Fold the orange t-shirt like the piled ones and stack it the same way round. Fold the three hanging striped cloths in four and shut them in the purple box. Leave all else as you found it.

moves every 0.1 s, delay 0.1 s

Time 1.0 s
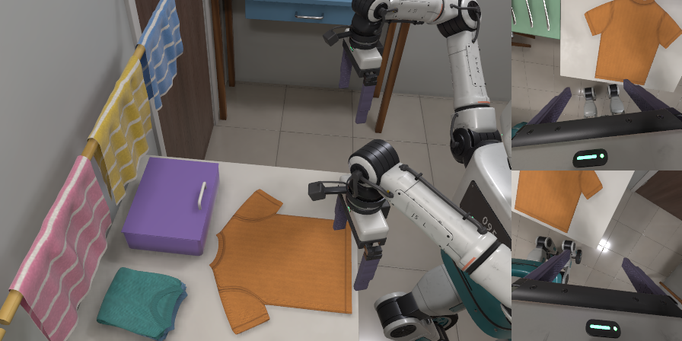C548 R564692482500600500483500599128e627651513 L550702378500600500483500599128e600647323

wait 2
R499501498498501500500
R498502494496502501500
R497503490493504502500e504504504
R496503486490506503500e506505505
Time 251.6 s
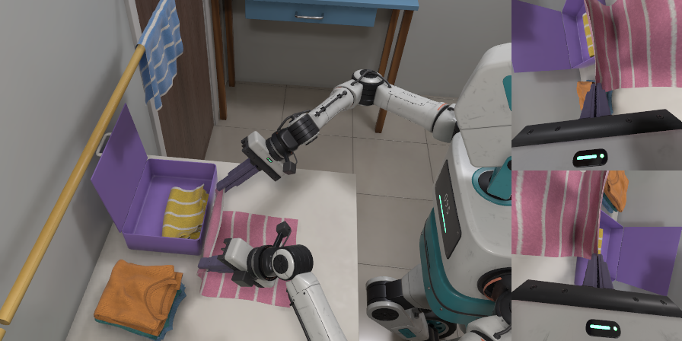C548 R481734448423562484436424508002e581705515 L474734392430562535564576492002e554710303

R511506499 L511506498
R513506499 L513507498
R515507498 L515507498
R517508498 L517507498
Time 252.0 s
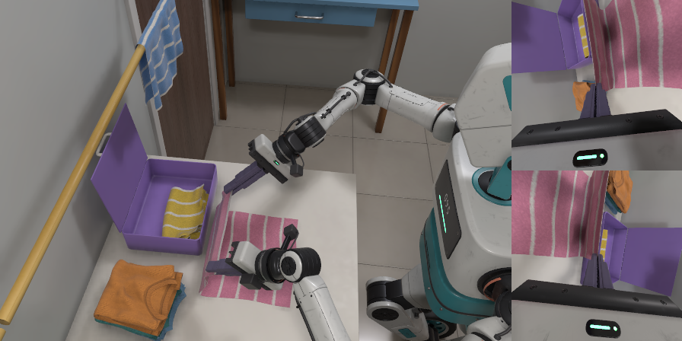C548 R487737447424563484435424508002e583706517 L479737391431563535565576491002e555711301

R518508498 L518507497
R519508498 L518508498
R519509497 L518509497
R519509497 L519509497e507501490
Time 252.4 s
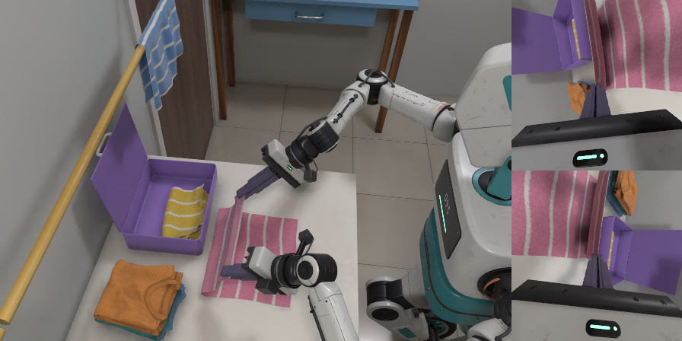C548 R495740446424563484435424508002e586708520 L487740390431563535565576491002e558713297

R520509498 L520510497
R520510498 L520510498
R520510498 L520511497
R520511497 L520511497
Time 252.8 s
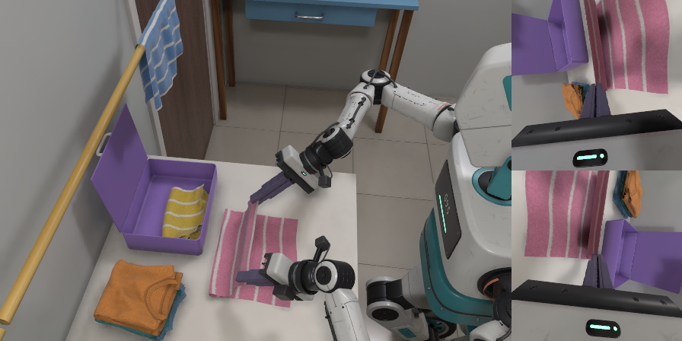C548 R504745445424563484435424508002e589711522 L496745389431563535565576491002e561715294

R520512497500500499500 L519511498
R520512498 L519512497
R520512498 L519511497
R519511498 L519511498
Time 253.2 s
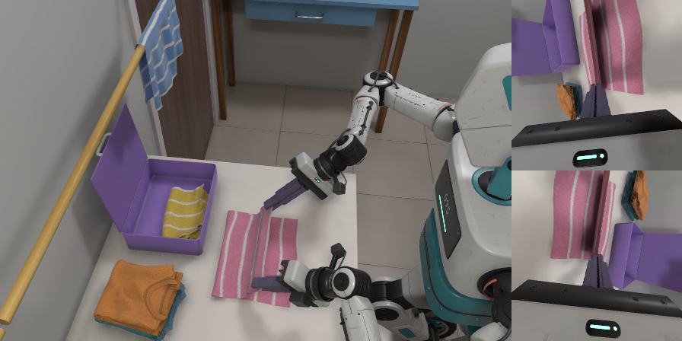C548 R513750444424563484435424508002e593714524 L505750388431563535565576491002e565718291

R518511498 L518512498
R517511498 L517511497e508512496
R516510498 L515510498e509517498
R514509498 L513509498e509517499
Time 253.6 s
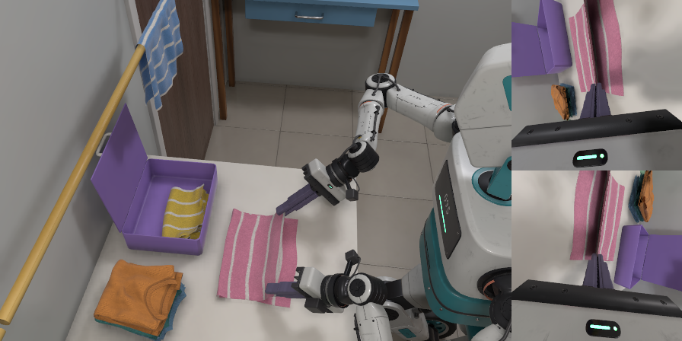C548 R521754443424563484435424508002e595716525 L513755387431563535565576491002e568723289

R511508499 L511508498e507513499
R508506499 L508506499e506511498
L504503500e502505501
R501501500
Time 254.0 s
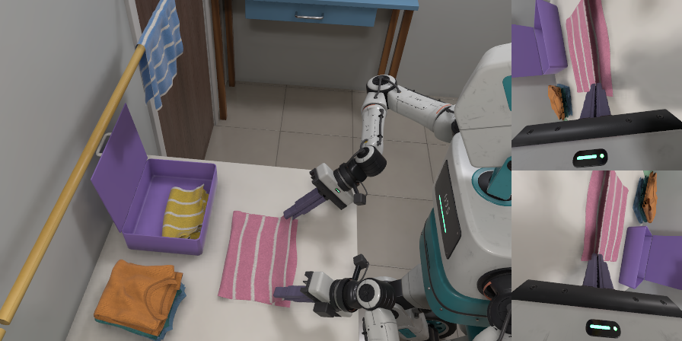C548 R524757442424563484435425508002e596718525 L516757386431563535565576491002e571728289

L500500500
hold
hold
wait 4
R500498500500500499512 L500499500500500499512
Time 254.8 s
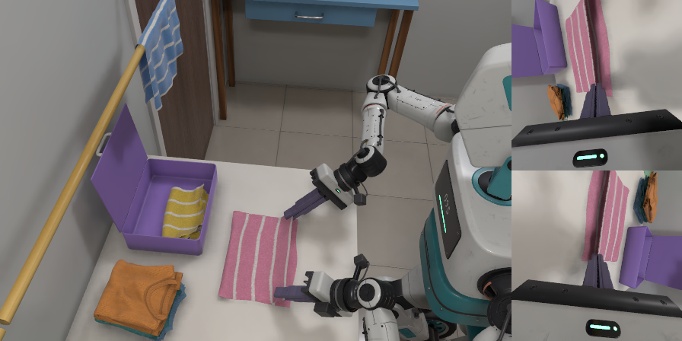C548 R524757442424564484435425508002e596718525 L516757386431563535565576491002e571727289

R501497500499500498500 L500498500500500498500
R501497500499500498500 L500497500500500498500
R501497500500500498500 L501497500500500498500
R501497500500500498500 L501497500500500497500
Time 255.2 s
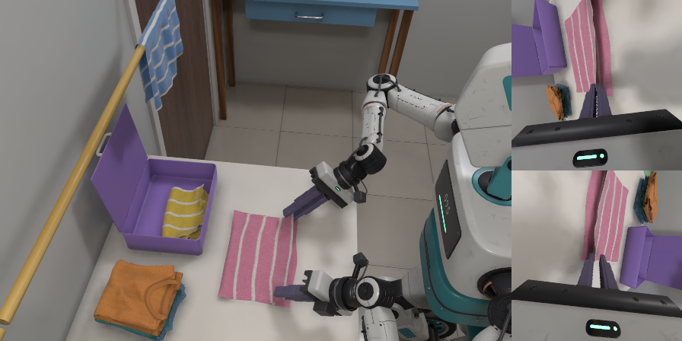C548 R525756442426566484433427509014e596717525 L516756386433565535567574491014e570726289

R501498500500500497500 L501498500500500497500
R502498500500500496500 L503498499499500496500
R504497499499500495500e497491500 L504497499499500495500
R506496499499500494500 L506495499499500494500
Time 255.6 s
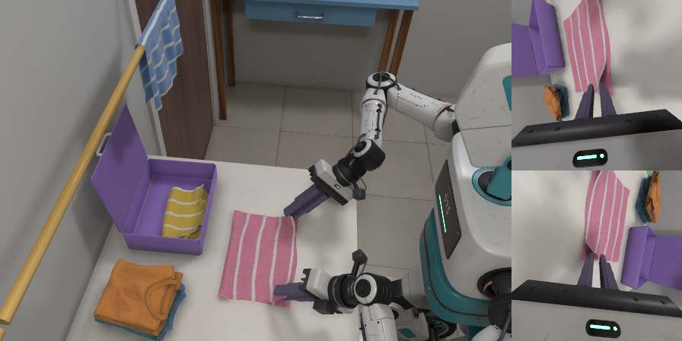C548 R526754442430570483429431509014e595714525 L518755386437570534572569491014e568725290

R508495499499500494500 L507494499499500494500
R508494499499500494500 L507494499499500494500
R507492499500500494500 L507493499499500494500
R506490499500500494500 L506491500499499494500
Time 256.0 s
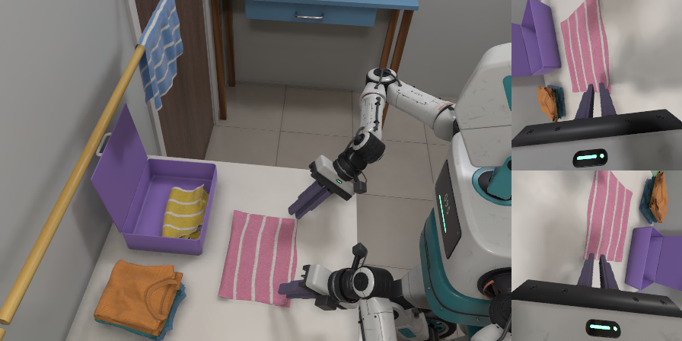C548 R529752442437576482422438510014e593710525 L521752386444576533578562490014e566722291

R506489498501501494500 L506489500498499495500
R504489499501502494500 L504488501497499495500
R503489498501503494500 L502489501497500495500
R502491498498507495500 L501491502496506495500
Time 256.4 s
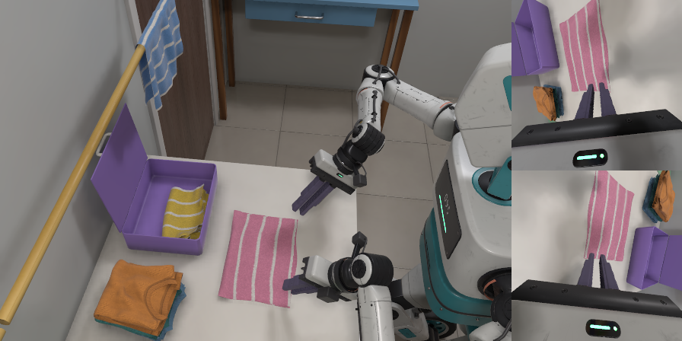C548 R531747441444581485417445512014e589706522 L523747386450581530582555488014e561719296

R500493497496513495500 L499493502495512496500
R499494496496516495500 L496494503494515497500
R499494495496516496500 L493495503494516497500
R499495495495516496500 L491495503495515497500
